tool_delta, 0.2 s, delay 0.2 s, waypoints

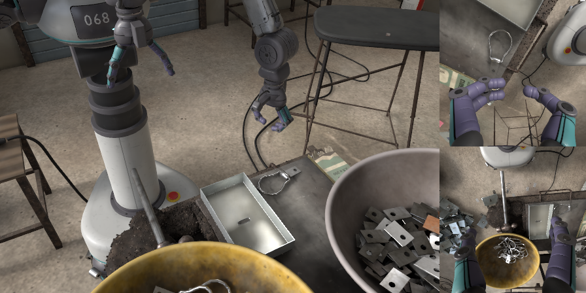R -129 310 509, 0 100 0, 89 0 45, 83, tips 0 -50 96, 8 49 97, -8 49 97. L 103 476 577, 2 100 -7, -77 6 64, 18, tips 0 17 84, 8 -13 84, -8 -13 84. Camera 600, 0 68 74, 100 0 0

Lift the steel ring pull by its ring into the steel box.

R500500500 L517474564503501551496t500497500i500501500m500501500
